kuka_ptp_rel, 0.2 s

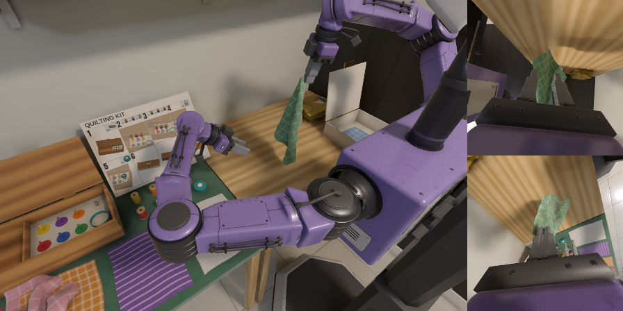R joints 135 28 85 97 -17 -115 40, 419 -42 398, 16 8 -98, -92 37 -12, 2. L joints 97 73 83 107 -12 -87 -53, 440 197 201, -18 -77 -61, 97 -23 0, 30. Torso joints 692. Base. Camera -65 541 717, 64 -38 -67, -53 -85 -2

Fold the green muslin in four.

R: PTP_REL {A1 -0.03, A2 0.60, A3 2.13, A4 -0.74, A5 0.90, A6 -2.37, A7 -4.09}
R: GRIP(2.9)
L: PTP_REL {A1 -0.67, A2 0.52, A3 0.03, A4 0.27, A5 1.45, A6 1.02, A7 -1.43}
